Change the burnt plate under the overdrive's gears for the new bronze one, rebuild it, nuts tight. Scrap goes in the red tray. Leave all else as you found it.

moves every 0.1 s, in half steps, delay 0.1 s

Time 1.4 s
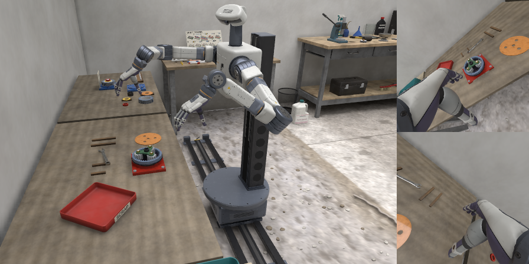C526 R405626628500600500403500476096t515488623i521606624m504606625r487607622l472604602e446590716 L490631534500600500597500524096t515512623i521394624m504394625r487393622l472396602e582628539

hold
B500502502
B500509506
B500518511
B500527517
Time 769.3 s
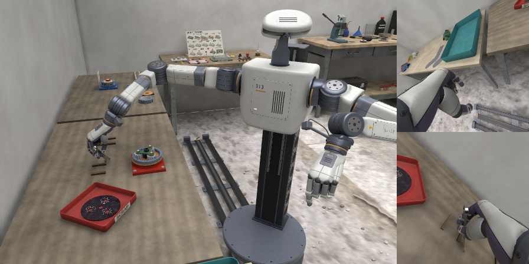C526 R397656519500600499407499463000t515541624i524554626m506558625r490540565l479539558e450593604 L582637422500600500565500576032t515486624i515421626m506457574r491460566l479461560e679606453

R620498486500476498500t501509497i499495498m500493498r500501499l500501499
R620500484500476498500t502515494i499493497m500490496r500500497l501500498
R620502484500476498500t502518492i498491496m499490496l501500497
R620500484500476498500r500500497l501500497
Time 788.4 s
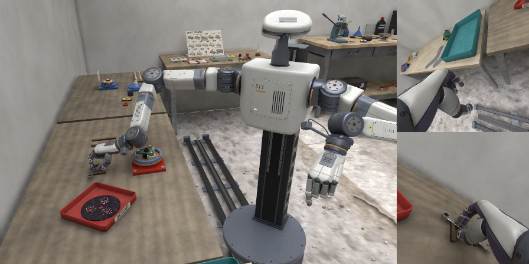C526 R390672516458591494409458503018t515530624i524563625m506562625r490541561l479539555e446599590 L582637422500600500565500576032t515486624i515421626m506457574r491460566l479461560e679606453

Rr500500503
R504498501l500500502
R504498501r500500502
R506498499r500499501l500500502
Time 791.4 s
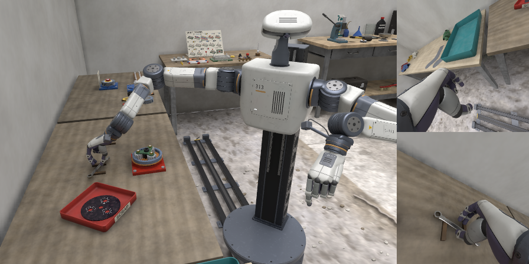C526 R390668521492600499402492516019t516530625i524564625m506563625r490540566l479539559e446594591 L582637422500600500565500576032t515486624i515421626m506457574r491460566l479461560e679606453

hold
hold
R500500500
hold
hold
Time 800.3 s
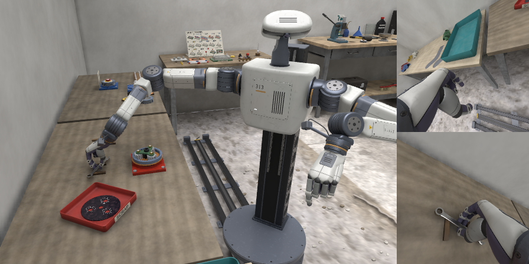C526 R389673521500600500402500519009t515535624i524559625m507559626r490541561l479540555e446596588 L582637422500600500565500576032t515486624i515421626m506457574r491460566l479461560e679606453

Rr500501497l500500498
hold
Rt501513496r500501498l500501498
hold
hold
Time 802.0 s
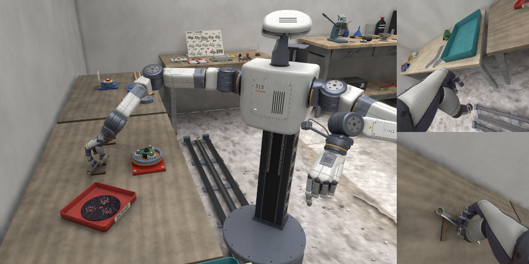C526 R389669521500600500402500519008t515536625i524559625m506559626r489543556l478542551e446595589 L582637422500600500565500576032t515486624i515421626m506457574r491460566l479461560e679606453

R500484500
R500466500
R502450500
R511438498500496500500
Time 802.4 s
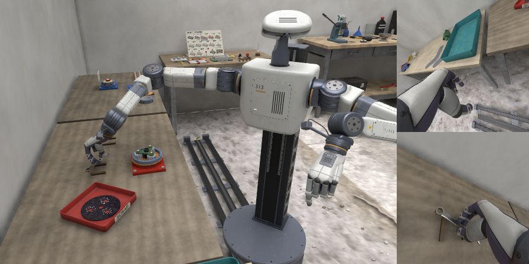C526 R389665521500600500402500519008t515536625i524559625m506559626r489543556l478542551e446594590 L582637422500600500565500576032t515486624i515421626m506457574r491460566l479461560e679606453

R523440498500492500500
R548456494500482500500
R571478490500472500500
R587494489502466500500
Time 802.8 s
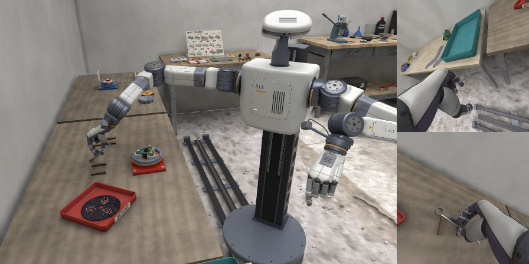C526 R396655520500600500401500511008t515536625i524559625m506559626r489543556l478542551e447592595 L582637422500600500565500576032t515486624i515421626m506457574r491460566l479461560e679606453

R591498487502464500500
R592500485502464498500
R592500485500462498500
R594500486500462498500
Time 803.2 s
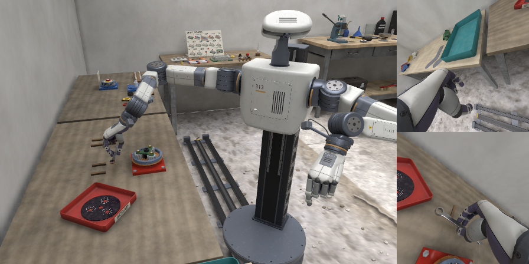C526 R414655518500600501401500487008t515536625i524559625m506559626r489543556l478542551e449593602 L582637422500600500565500576032t515486624i515421626m506457574r491460566l479461560e679606453

R593500488500464498500
R593500488502464498500
R591500487500464500500
R591500487500464500500e503496509
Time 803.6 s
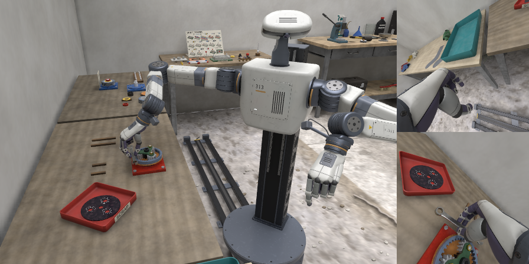C526 R432655515499600501407500462008t515536625i524559625m506559626r489543556l478542551e450594606 L582637422500600500565500576032t515486624i515421626m506457574r491460566l479461560e679606453

R591500487500464498500e502494502 Le504494501
R592500485502462498500
R592500485502462500500
R589498487500464500500
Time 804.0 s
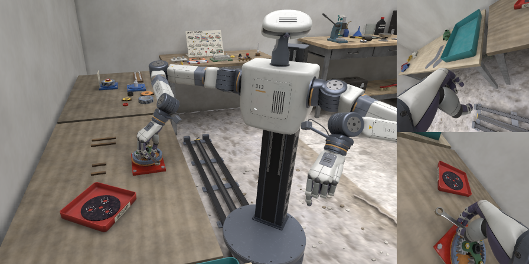C526 R450655512499600502420500440008t515536625i524559625m506559626r489543556l478542551e451593607 L582637422500600500565500576032t515486624i515421626m506457574r491460566l479461560e679605453

R583500488500468500500
R568506491500474498500
R550514492500480498500
R527518497500488500500
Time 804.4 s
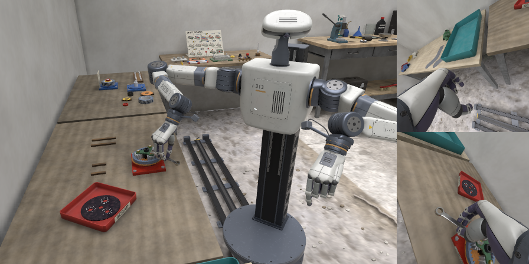C526 R466655510498600502434500425008t515536625i524559625m506559626r489543556l478542551e450593604 L582637422500600500565500576032t515486624i515421626m506457574r491460566l479461560e679605453

R511518498
R500510500
Ri498490496m500490494
hold
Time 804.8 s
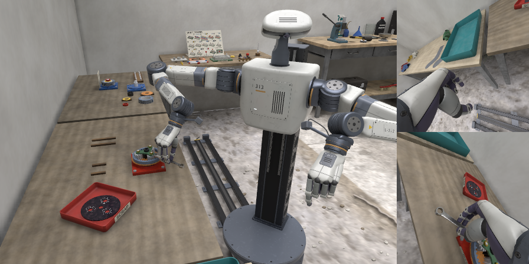C526 R468658510498600502437500423008t515536625i524559625m506559626r489543556l478542551e449594603 L582637422500600500565500576032t515486624i515421626m506457574r491460566l479461560e679605453

hold
R500500500
hold
Rt502519493i498492497m499491496
hold
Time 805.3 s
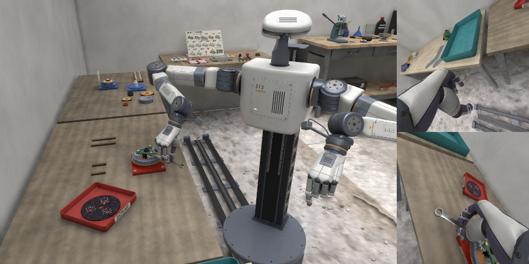C526 R468658510498600502437500423008t515535625i524558625m507558625r489543556l478542551e449594603 L582637422500600500565500576032t515486624i515421626m506457574r491460566l479461560e679605453

hold
R497500508497506504500
R494500511495510507500
R494502513495510505500
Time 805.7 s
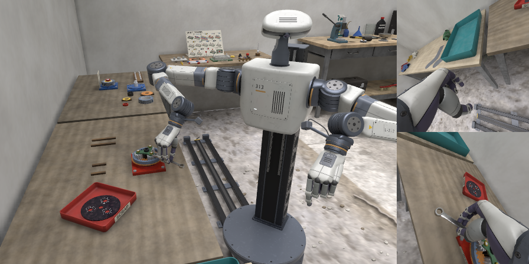C526 R468658510498600501436499423008t515535625i523558625m507558625r489543556l478542551e449594603 L582637422500600500565500576032t515486624i515421626m506457574r491460566l479461560e679605453

R495506507
R495506505
R496502501
R494500499500504500500
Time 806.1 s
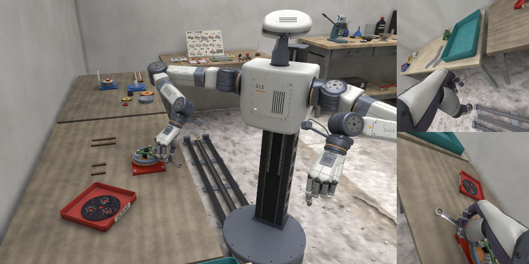C526 R466659512495600499433496426008t515535625i523558625m507558625r489543556l478542551e450595605 L582637422500600500565500576032t515486624i515421626m506457574r491460566l479461560e679605453

R489500492500508500500
R486500485500516500500
R483500483500524500500e487488457 Le502500500
R483500483500528500500
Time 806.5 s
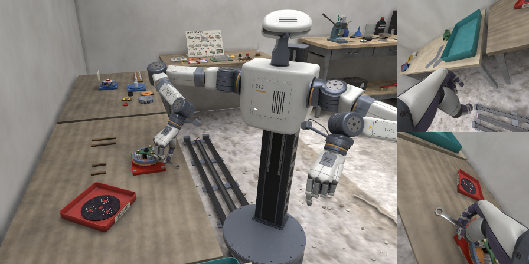C526 R464659511495600499429496430008t515535625i523558625m507558625r489543556l478542551e449595602 L582637422500600500565500576032t515486624i515421626m506457574r491460566l479461560e679605453

R482498485500526502500
R484498487500524502500
R486498489500522500500
R487500492500518500500
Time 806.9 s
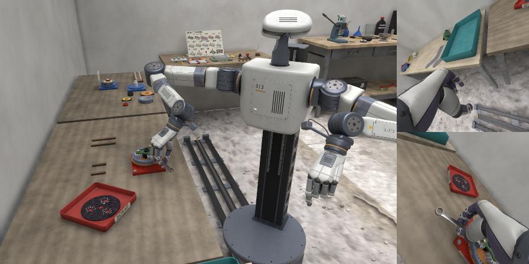C526 R461659507495600500417496444008t515535625i523559625m507558625r489543556l478542551e447593594 L582637422500600500565500576032t515486624i515421626m506457574r491460566l479461560e679605453

R489500494502516500500
R492500497502512500500
R494500499500510500500
R496500501
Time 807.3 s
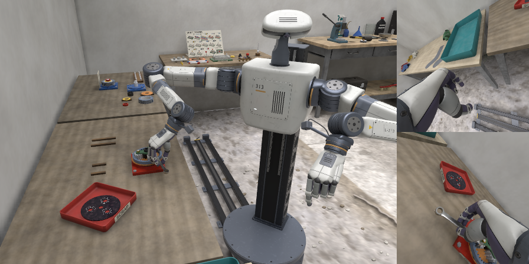C526 R459659506495600501411496454008t515535625i523559625m507558625r489543556l478542551e446592590 L582637422500600500565500576032t515486624i515421626m506457574r491460566l479461560e679605453

R497500504
R497500506500502500500
R499500506
hold
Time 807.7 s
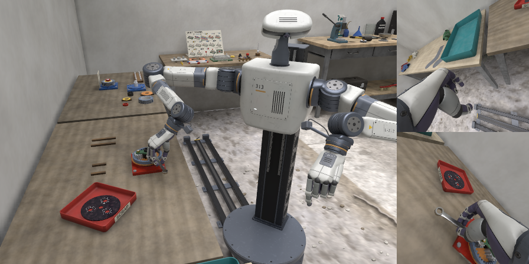C526 R458659507495600501410496456008t515535625i523558625m507558625r489543556l478542551e446593590 L582637422500600500565500576032t515486624i515421626m506457574r491460566l479461560e679605453

hold
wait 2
R497498504
R495498505502498500500
R495498505
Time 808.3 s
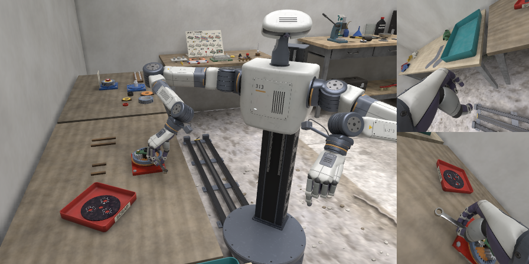C526 R458659507495600501410496457008t515535625i523558625m507559625r489543556l478542551e446593590 L582637422500600500565500576032t515486624i515421626m506457574r491460566l479461560e679605453

R495498505
hold
R496500501500504500500
R487500496500522500500
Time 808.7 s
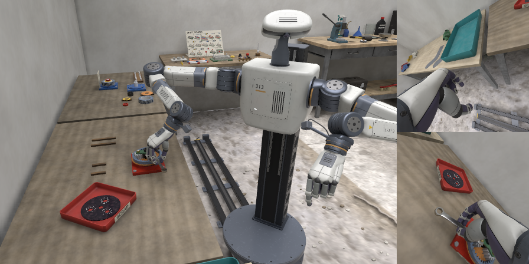C526 R457659508495600502410496456008t515535625i523558625m507558625r489543556l478542551e447593592 L582637422500600500565500576032t515486624i515421626m506457574r491460566l479461560e679605453

R473500489500542500500
R458500487500560500500
R447500487500572500500e495490436
R440500496500580498500 Le498508500
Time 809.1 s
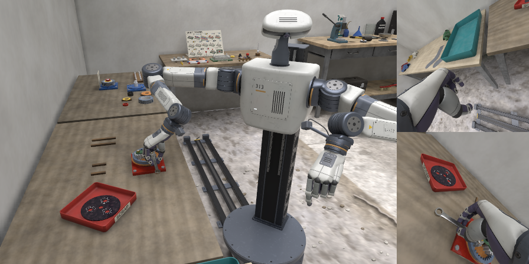C526 R452659507496600503402497479008t515535625i523558625m507559625r489543556l478542551e446592585 L582637422500600500565500576032t515486624i515421626m506457574r491460566l479461560e679605453

R438498504500582498500
R441500512500580498500
R444500519500576498500
R454500522498566498500
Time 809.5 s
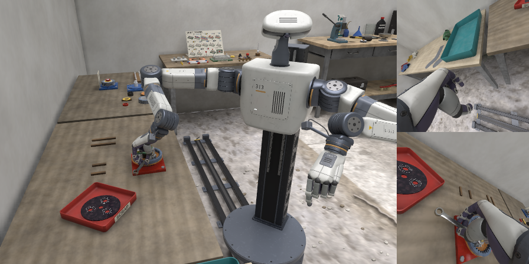C526 R441659507500600504406498533008t515535625i523558625m507558625r489543556l478542551e445592575 L582637422500600500565500576032t515486624i515421626m506457574r491460566l479461560e679606453

R464500522498552498500t502520493i499493498
R477500516500530500500
R488500508500512500500
hold
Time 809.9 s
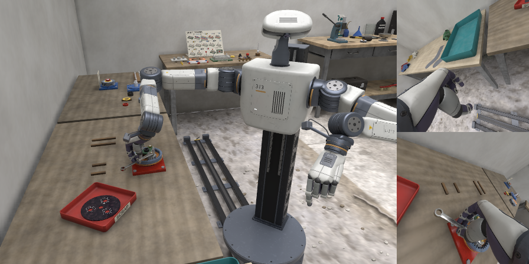C526 R434659510503600503424500565008t515534625i523557625m507557625r489543556l478542551e445593573 L582637422500600500565500576032t515486624i515421626m506457574r491460566l479461560e679606453

hold
hold
R488500512500514500500
R478502523498532498500t503521492m499493497
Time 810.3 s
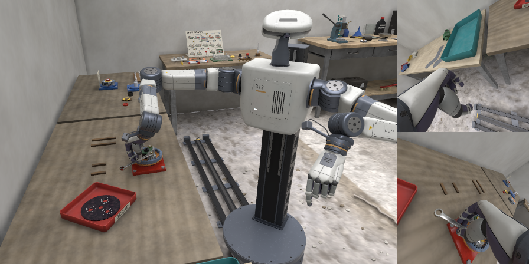C526 R434659511503600502425500566008t514534625i523557625m507557625r489543556l478542551e445593573 L582637422500600500565500576032t515486624i515421626m506457574r491460566l479461560e679606453

R470502535496548497500
R471502542496552497500e501492516
R474502542496550497500e501482520
R479500539496544497500i499496498e499488516
